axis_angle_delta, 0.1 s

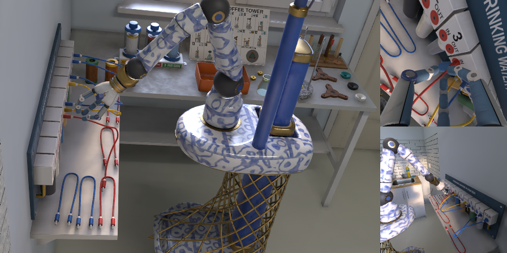R 573 91 213, 69 10 -72, 44 -85 30, 22, tips 0 -19 146, 14 8 146, -19 11 147. Base. Camera 508 1518 1253, -17 -79 -59, -98 11 14

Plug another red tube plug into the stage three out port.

position: -4.1 3.7 0.7; rotation: -0.66 0.47 0.58 12.9; gripper: 2.2; thumb: 0.0 0.0 0.0; index: 0.2 0.0 0.0; middle: 0.2 -0.1 -0.1
base: 0.0 0.0 0.0
